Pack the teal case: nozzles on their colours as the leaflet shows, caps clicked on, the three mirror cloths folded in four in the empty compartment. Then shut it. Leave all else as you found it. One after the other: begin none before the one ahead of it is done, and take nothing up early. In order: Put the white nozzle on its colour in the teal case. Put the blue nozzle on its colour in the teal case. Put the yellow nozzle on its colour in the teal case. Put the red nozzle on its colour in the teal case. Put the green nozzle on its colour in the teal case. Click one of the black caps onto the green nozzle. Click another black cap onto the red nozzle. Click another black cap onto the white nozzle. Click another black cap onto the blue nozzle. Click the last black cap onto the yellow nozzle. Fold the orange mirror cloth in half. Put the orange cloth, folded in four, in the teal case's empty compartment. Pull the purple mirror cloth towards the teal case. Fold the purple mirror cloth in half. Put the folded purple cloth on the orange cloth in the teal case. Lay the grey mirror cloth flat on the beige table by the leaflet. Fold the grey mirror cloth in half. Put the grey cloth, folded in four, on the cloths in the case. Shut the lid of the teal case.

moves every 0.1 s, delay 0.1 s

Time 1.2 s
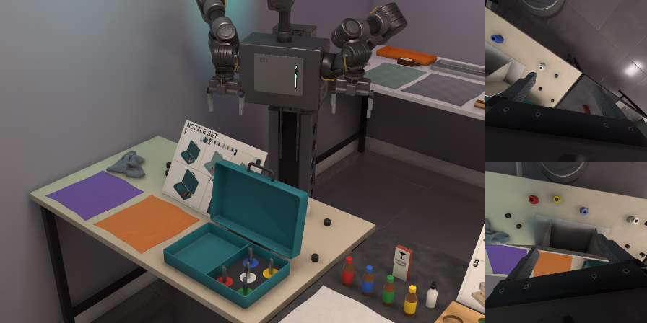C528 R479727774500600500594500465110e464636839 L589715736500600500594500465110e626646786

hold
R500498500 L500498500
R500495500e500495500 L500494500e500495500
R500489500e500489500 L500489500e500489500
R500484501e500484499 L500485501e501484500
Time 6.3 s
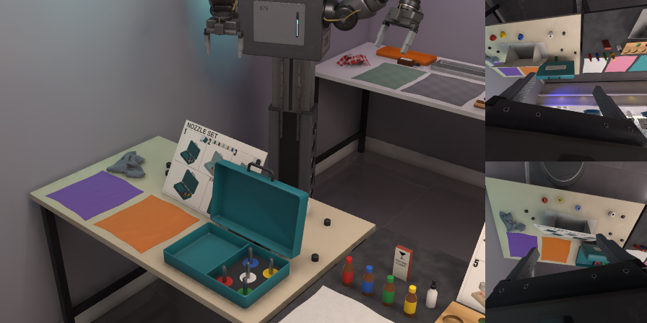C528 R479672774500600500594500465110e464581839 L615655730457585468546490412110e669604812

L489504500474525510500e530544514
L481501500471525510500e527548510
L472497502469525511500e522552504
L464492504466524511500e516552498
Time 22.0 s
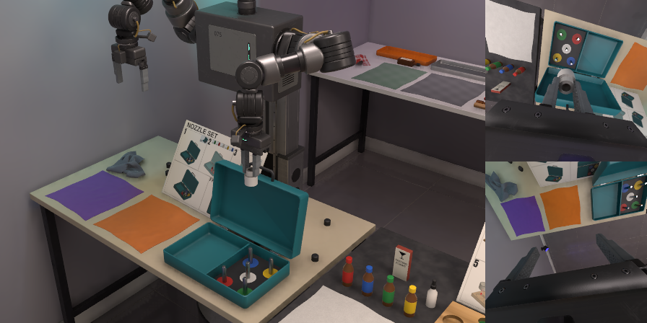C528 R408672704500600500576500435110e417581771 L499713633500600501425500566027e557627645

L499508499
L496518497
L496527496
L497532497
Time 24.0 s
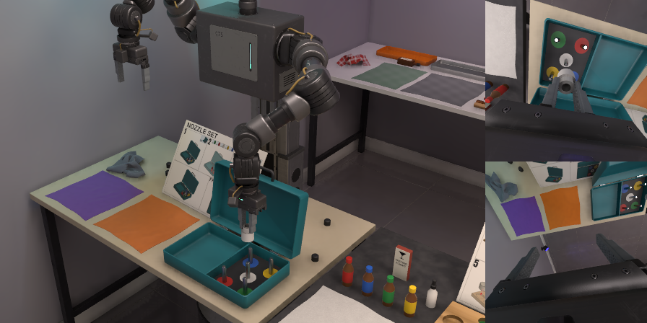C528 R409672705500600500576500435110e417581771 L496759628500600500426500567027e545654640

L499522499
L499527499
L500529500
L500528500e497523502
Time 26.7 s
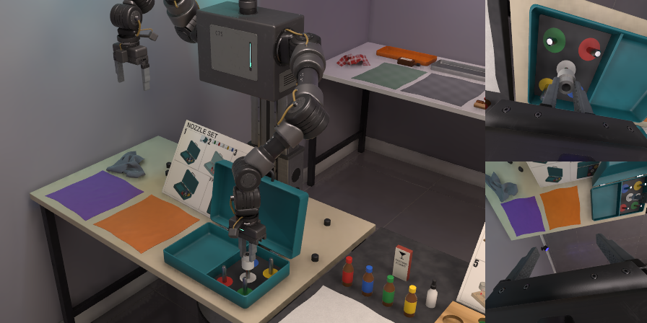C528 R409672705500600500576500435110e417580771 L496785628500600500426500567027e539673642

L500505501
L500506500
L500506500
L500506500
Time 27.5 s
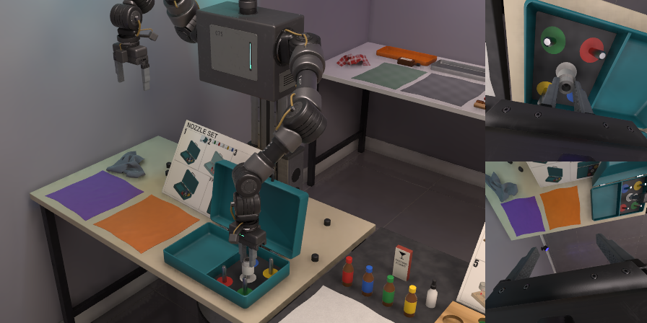C528 R409672705500600500576500435110e417580771 L496790628500600500426500567027e537677642

L500505501
L500506500
L500506500
L500505500
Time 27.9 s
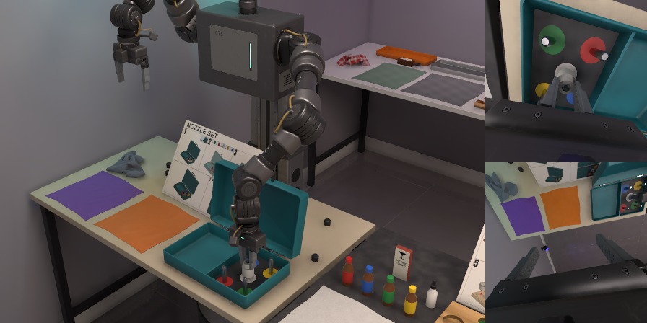C528 R409672705500600500576500435110e417580771 L496793628500600500426500567027e536679643

L500505500
L500506500
L500506501
L500504500
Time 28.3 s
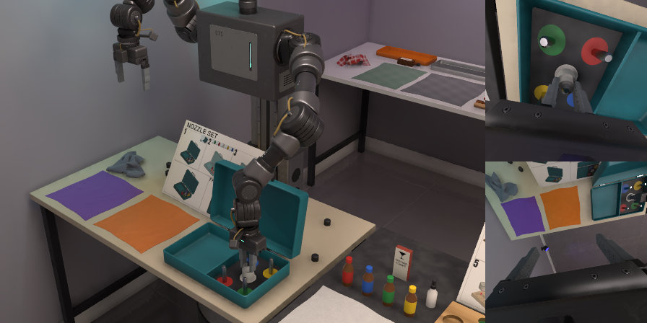C528 R409672705500600500576500435110e417580771 L496795628500600500426500567027e535681644

L500500500
hold
hold
hold
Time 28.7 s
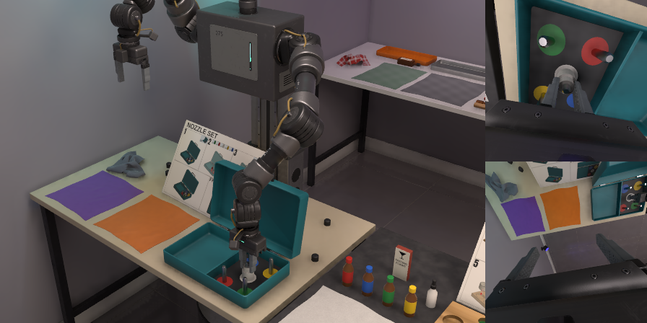C528 R409672705500600500576500435110e417580771 L496796628500600500426500567027e535681644

hold
hold
L500500500500500500513
hold
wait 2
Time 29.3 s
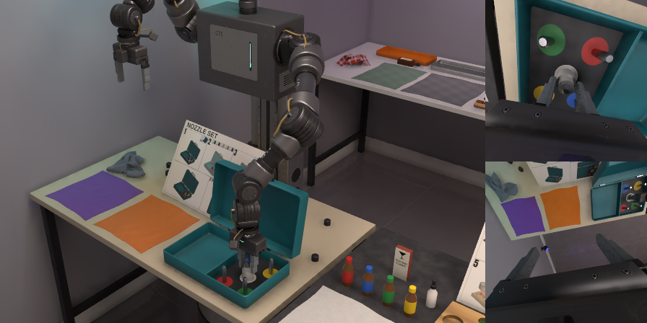C528 R409672705500600500576500435110e417580771 L496796628500600500426500567040e535681644

hold
hold
L499489500
L499477500
L500466500
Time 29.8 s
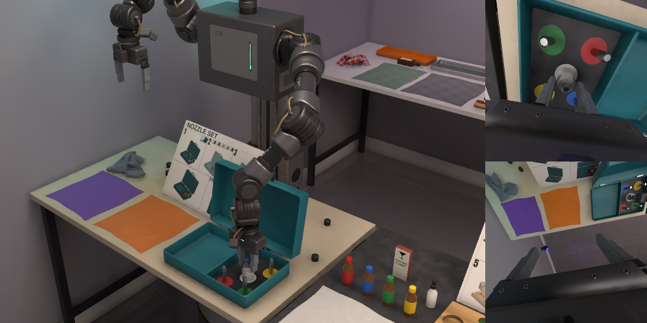C528 R409672705500600500576500435110e417580771 L495793628500600500426500567040e536680643

L501460501500500500511
L500455501
L500452500
L500449500
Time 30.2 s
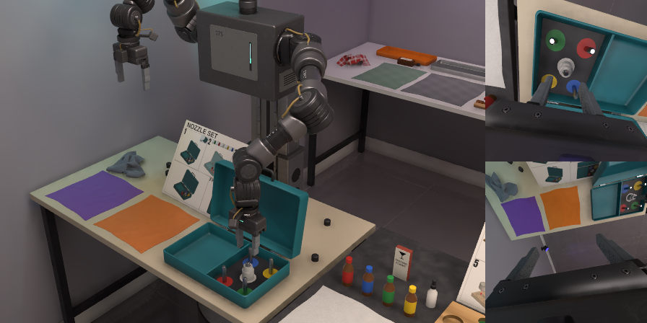C528 R409672705500600500576500435110e417581771 L495775628499600499426500567051e542669641

L500449500e510465498
L500450500
L500449501501500499500
L499449502
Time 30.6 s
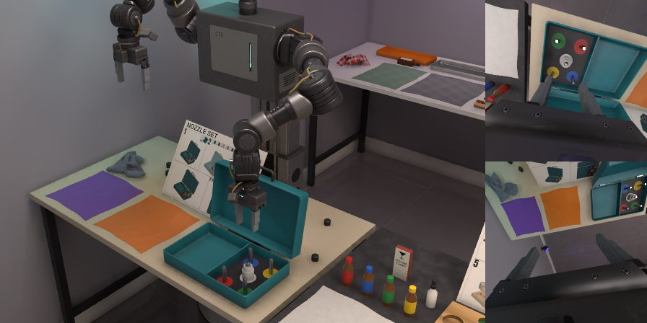C528 R409672705500600500576500435110e417581771 L495753628499600499426500567051e547655640

L498450504
L493453511500501500500
L488459519501502500500e496472504
L484468527501507499500e488472504
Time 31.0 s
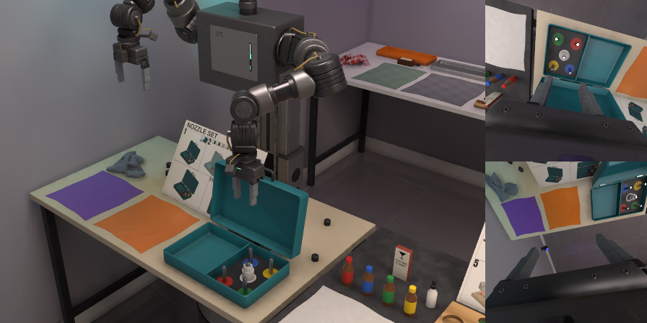C528 R409672705500600500576500435110e417581771 L494732631499600499426500568051e550643641

L481479532500513499500e482476504
L477487537500515499500e477482504
L475491540500514500500
L475493542501513500500
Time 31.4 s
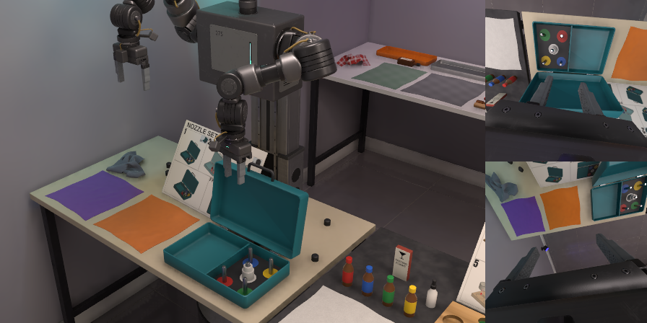C528 R409672705500600500576500435110e417580771 L486724646500600499440501580051e543633643

L474494544501513500500
L474494543501513500500
L474493544500514500500
L474493543500513500500e462490511
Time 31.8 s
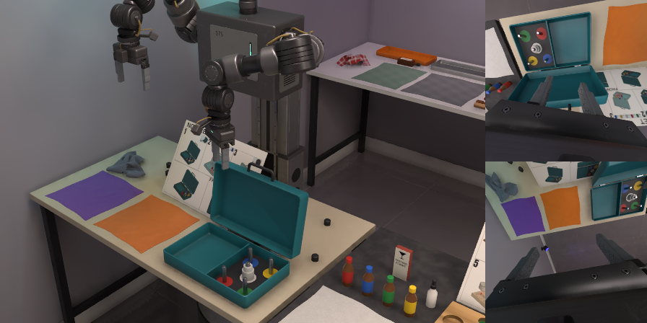C528 R409672705500600500576500435110e417581771 L475721664500600500456500590051e530630645

L474494543500513500500e461490513
L477494538501512500500e466492513
L481495533501510500500
L486497525501507500500
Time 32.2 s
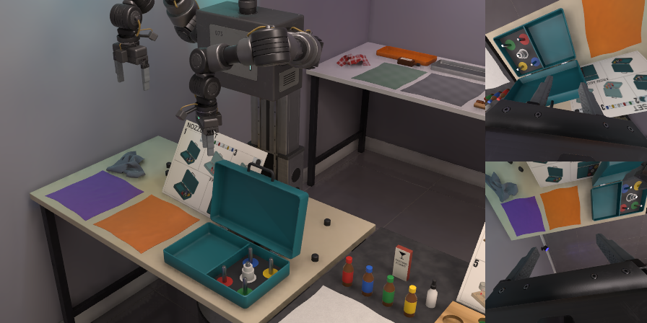C528 R408672705500600500576500435110e417580771 L465718682500600500474500596051e514626651

L491498517500505500500
L496499508
hold
L500500500
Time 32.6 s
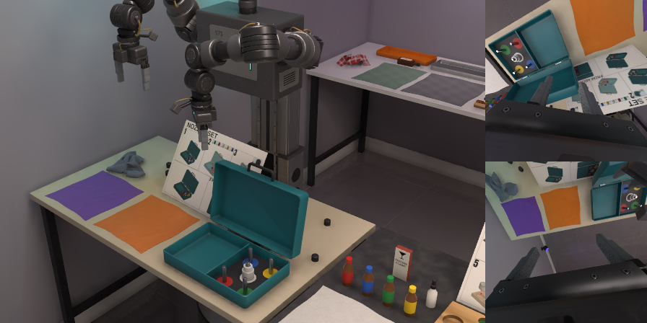C528 R409672705500600500576500435110e417580771 L462718688501600499480501598051e507625655

hold
hold
B495500498
B486500493
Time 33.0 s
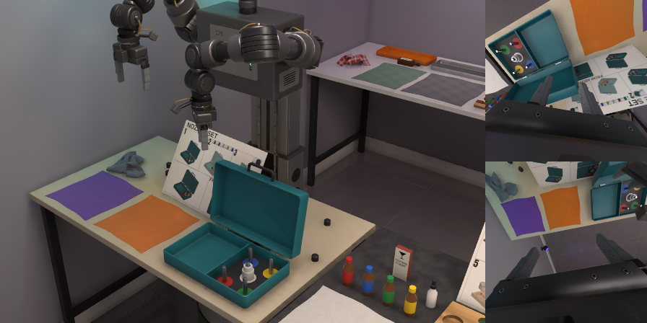C528 R409672705500600500576500435110e417580771 L462718688500600500480500598051e507625655

B475500485
B466501476
L503497506500501501500 B457502470
B450502467
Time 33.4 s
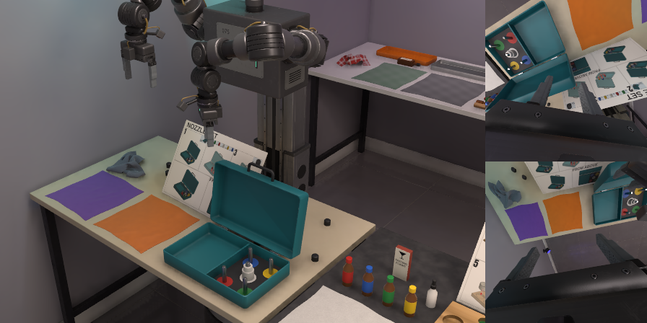C528 R414672715500600501575500433110e423580780 L467718698500600500482500598051e511625662

R499499504 B444503466
B439504463
B435504464
L501499500 B432504466
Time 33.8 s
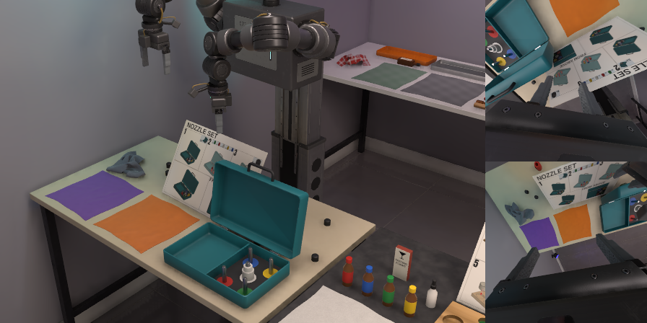C528 R426672749500600500567500426110e444580813 L477718725500600500494500600051e517625686

B432504467
B434504469
B437504471
B441503475
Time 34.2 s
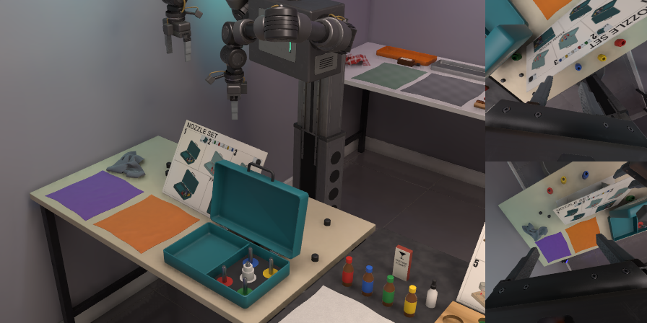C528 R443671780500600500559500419110e466580842 L491717751500600500504500600051e526625707

B446503479
B453502481
R501500497 L500501498 B462502485
B472502489
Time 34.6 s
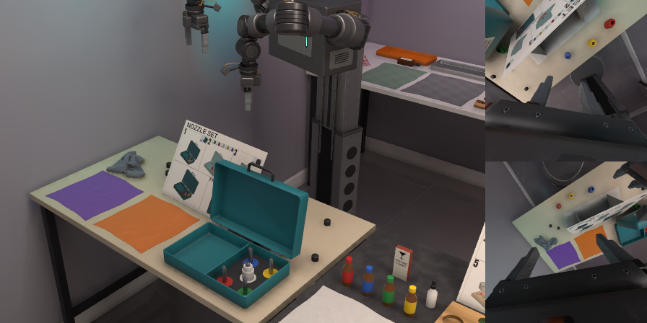C528 R457671799500600500553500415110e484580859 L503717768500600500511500599051e535625721

B481502494
B491501499
R496502497
hold
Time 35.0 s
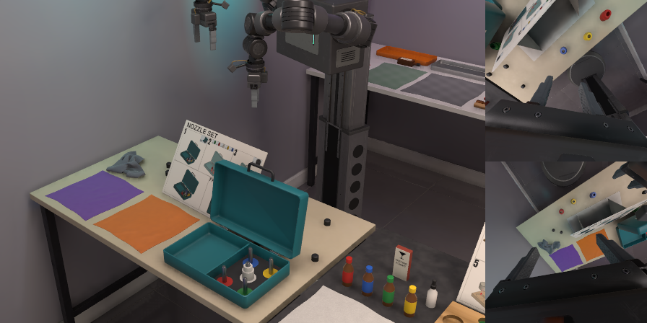C528 R460672803500600500553500415110e488580863 L506718771500600500512500599051e538625724

hold
hold
hold
hold
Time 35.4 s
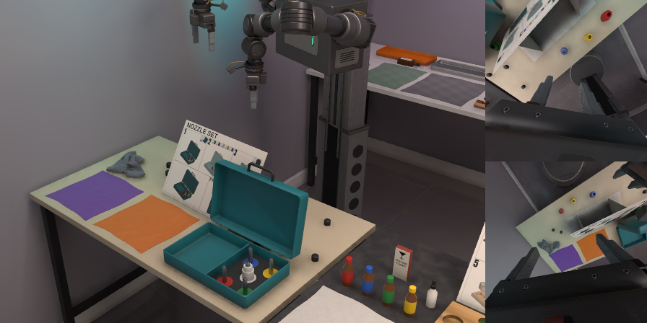C528 R460672803500600500552500415110e488580863 L505718770500600500512500599051e538625724

hold
hold
L500500499
hold
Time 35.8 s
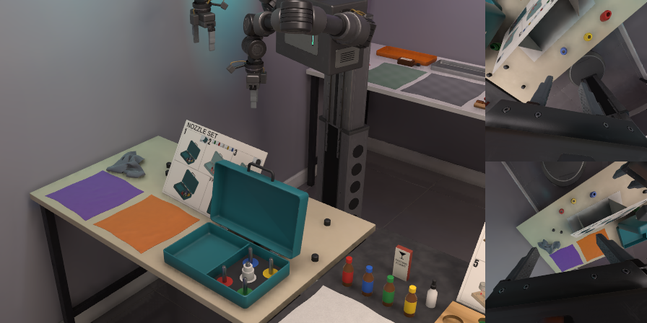C528 R460672803500600500552500415110e488580863 L505718771500600500512500599051e538625724

L500502501 B500500500
L500511501
L500521500
L499530499
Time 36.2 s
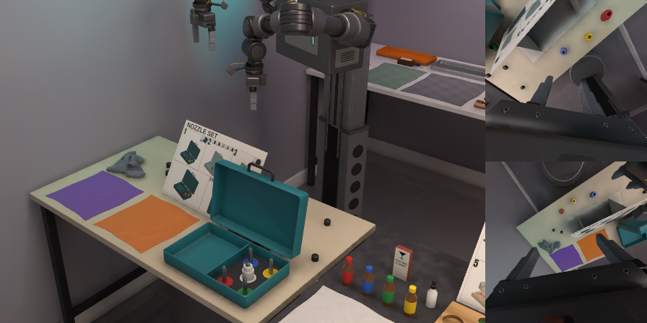C528 R460672803500600500552500415110e488580863 L505721771500600500512500599051e537626724

L498536498
L498540499
L499543500
L499543500e491532503
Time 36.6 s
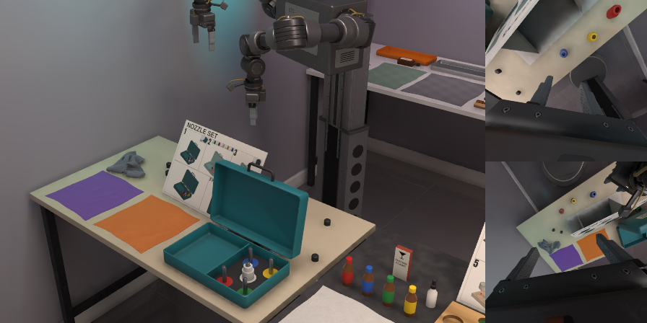C528 R460672803500600500552500415110e488580863 L504739770500600500512499599051e532642724

L499543500
L499543499
L499544499
L498543498
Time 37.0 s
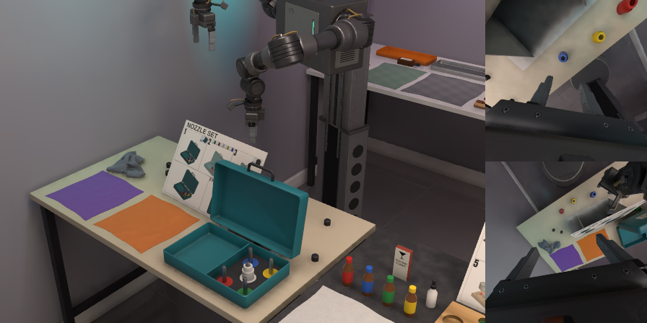C528 R460672803500600500552500415110e488580863 L504756770500600500512500599051e530653725

L498543498
L497543496
L496541496e499527506
L496536496
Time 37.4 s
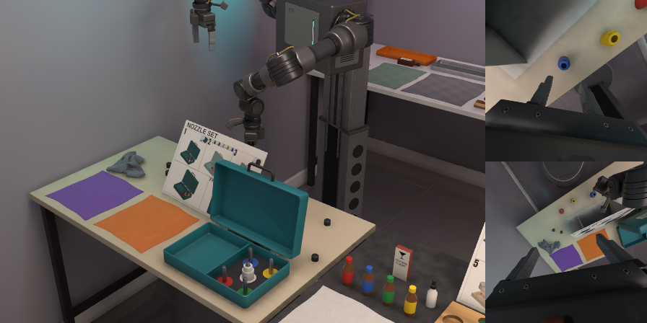C528 R460672803500600500552500415110e488580863 L503775769501600500512500599051e529668727

L497530496
L498523497
L499515498
L499507499
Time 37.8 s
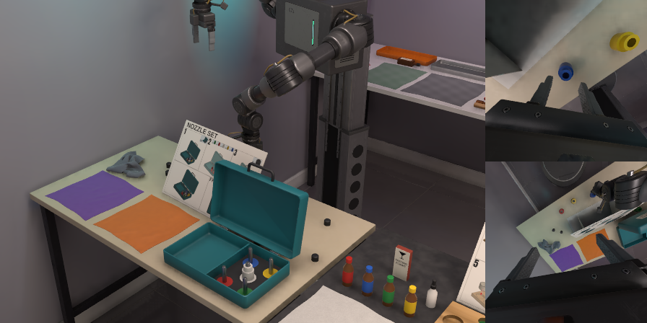C528 R460672803500600500552500415110e488580863 L501787767500600500512500599051e529678730

hold
hold
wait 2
L500510500500500500493
L500520500
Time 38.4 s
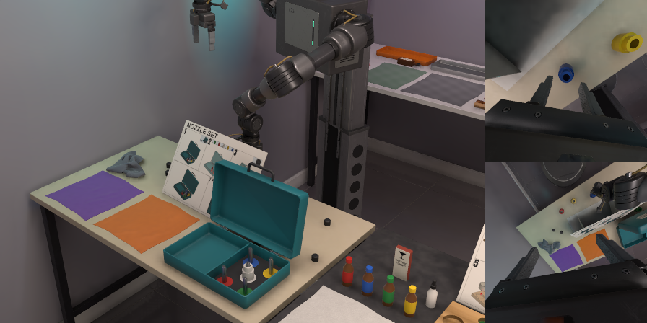C528 R460672803500600500552500415110e488580863 L501788767500600500512500599051e529678730

L500525500
L499523500
L500514500e503514503
L500505500
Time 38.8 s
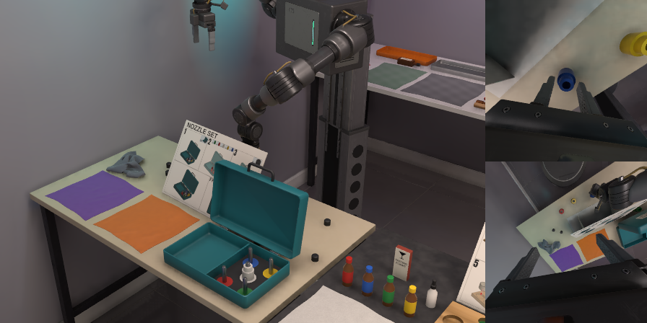C528 R460672803500600500552500415110e488580863 L501797767500600500512499599044e529685732

hold
hold
hold
hold
L500500500500501500493
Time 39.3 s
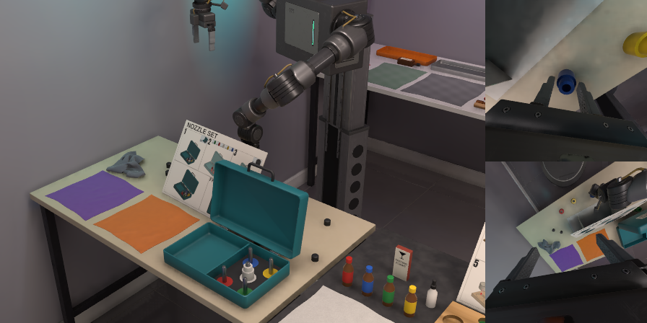C528 R460672803500600500552500415110e488580863 L501799767500600500512500599044e530687732

hold
hold
hold
L500499500500499500493
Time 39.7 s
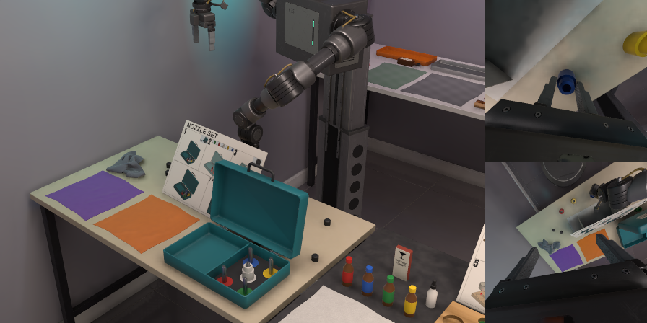C528 R460672803500600500552500415110e488580863 L501799767500600500513500599037e530687732

hold
L500500500500500500493
hold
hold
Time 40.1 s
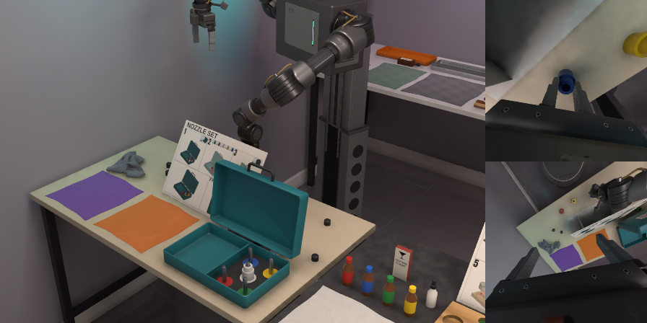C528 R460672803500600500552500415110e488580863 L501798767500600500512500599027e530687732

hold
L501500500499500500493
L501500500499500500504
L500500500500500500500
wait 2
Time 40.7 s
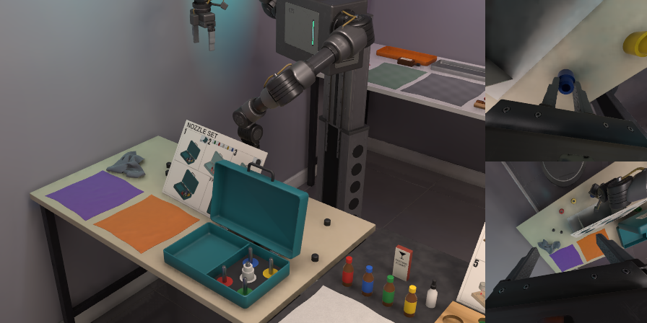C528 R460672803500600500552500415110e488580863 L501798767500600500513500599027e530687732

hold
hold
L500490501
L500478500
L500467500
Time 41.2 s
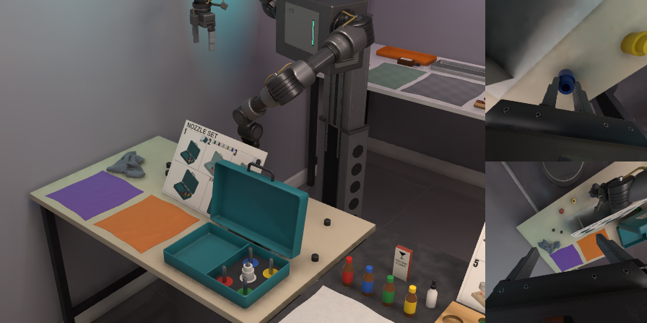C528 R460672803500600500552500415110e488580863 L501796767500600500512500599027e530686732

L501460501
L502454502
L502451502
L502451503
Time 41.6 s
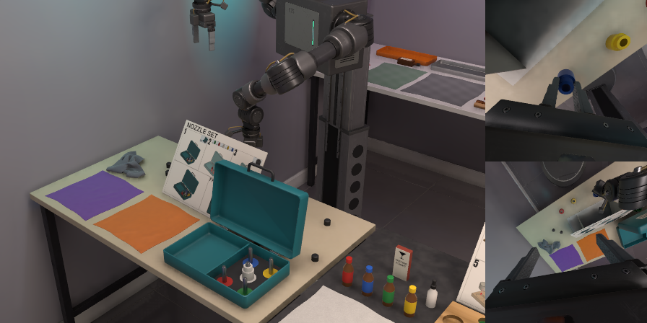C528 R460672803500600500552500415110e488580863 L501778768499600500512500599027e530674727

L502450503e501461493
L502449503e500460496
L502450503e502461497
L503450501e504461498
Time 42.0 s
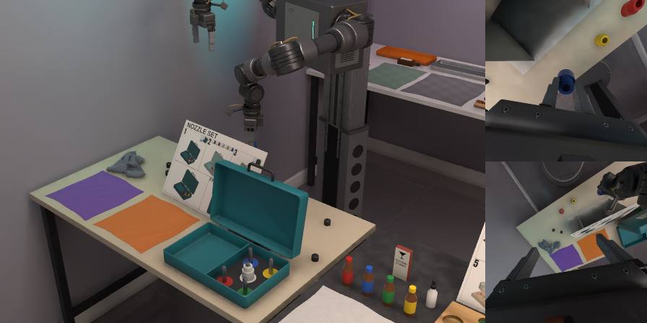C528 R460672803500600500552500415110e488580863 L502756769499600500513500599027e530658724

L503451499
L505453491500498500500
L507458482500495499500
L508467473501490499500
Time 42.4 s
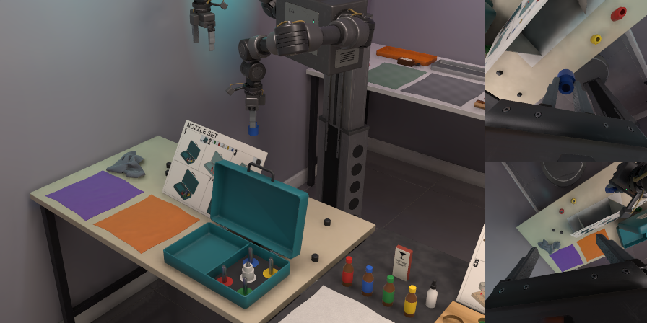C528 R460672803500600500552500415110e488580863 L504735766499600500510500599027e534642722

L509474466500487500500
L510480460500485500500e533485480
L512483456500484500500e535478484
L512484454500484500500e536480485
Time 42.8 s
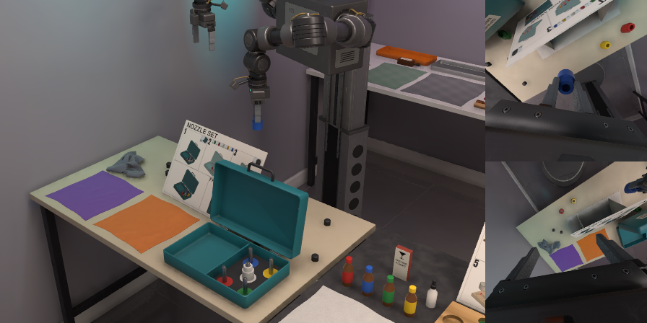C528 R460672803500600500552500415110e488580863 L508725751500600500490500600027e547634713

L511484455500485500500e534488486
L511484455500485499500
L512484455499485499500
L510486460499487500500
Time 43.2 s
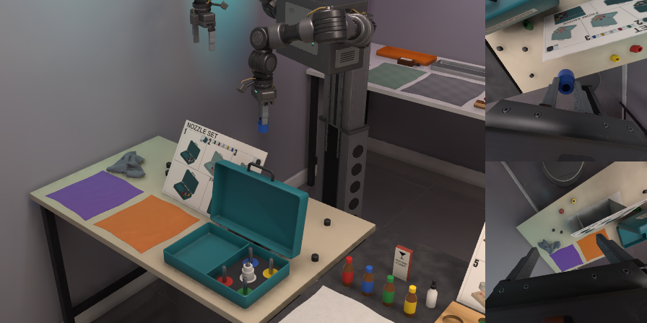C528 R460672803500600500552500415110e488580863 L512718731500600501468499595027e562628706

L508489466499489500500
L506491475500491500500
L505493483500494500500
L502496491499497500500
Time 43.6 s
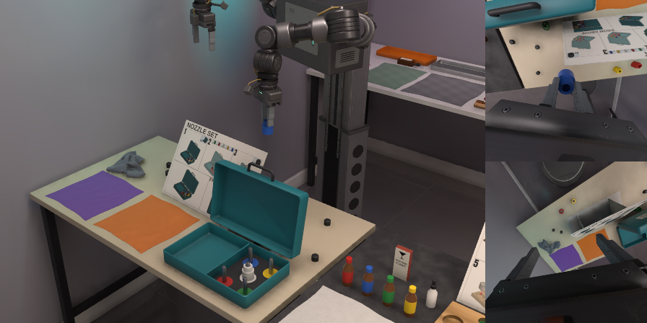C528 R460672803500600500552500415110e488580863 L515713718500600501454499589027e571627703

hold
hold
hold
B502500501
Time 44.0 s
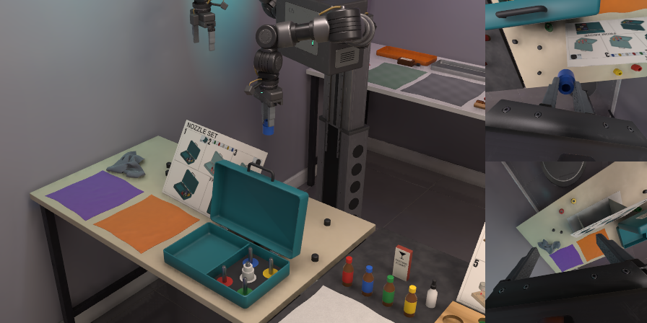C528 R460672803500600500552500415110e488580863 L515713716500600500452500588027e572626702

B509500505
B518500510
B527500514
B536500517
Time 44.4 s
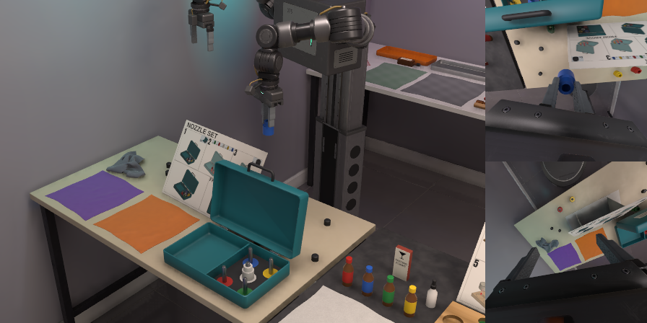C528 R457671798500600500554500416110e485580860 L515712713499600499450500587027e571626700

B544501522
L499501498 B551501526
L501500499501499500500 B557501529
R500500498 B561502531
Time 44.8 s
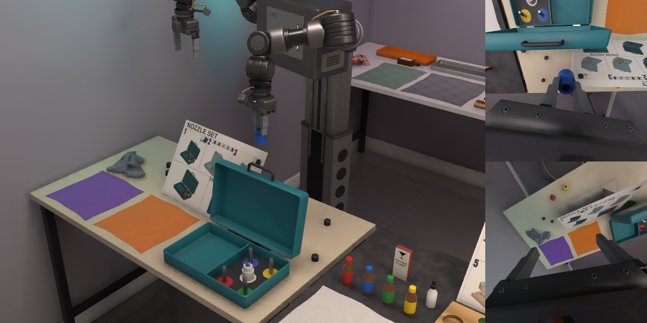C528 R444672778500600500560500420110e469580843 L507713696500600500444500583027e566626690

L500501499500500500500 B563502534
L500501498 B564502532
B565502533
B562502532
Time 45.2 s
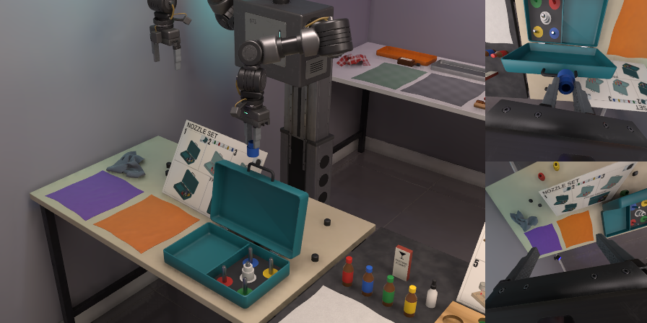C528 R429672747500600500568500427110e448580816 L500713673500600500436500577027e560626673

B560502531
B556501528
B550501525
B542501523
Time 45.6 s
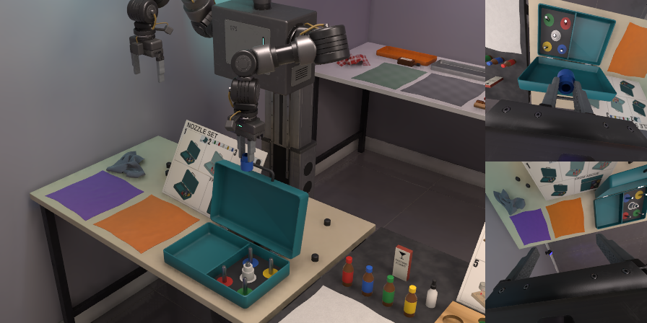C528 R416672716500600500575500434110e427580783 L495713650500600500428500570027e554626654

B534501519
R503498505 L501498503 B526500513
B517500508
R501498504
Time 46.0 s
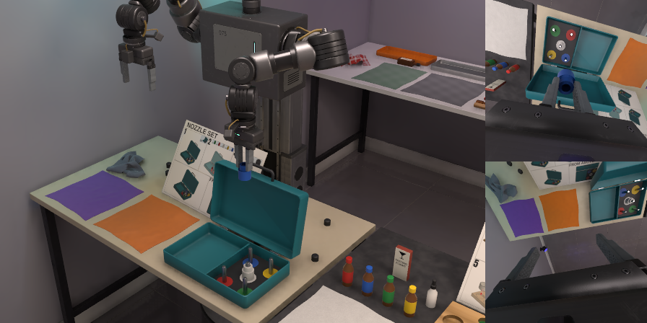C528 R413672704500600501578500437110e421580771 L494713640500600500426500567027e553626647

hold
hold
hold
hold
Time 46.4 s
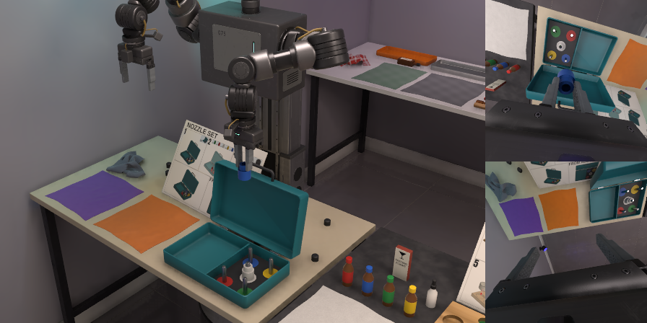C528 R413671704500600500578500437110e420580770 L494713640500600500425500567027e552626646

hold
hold
hold
L501499502
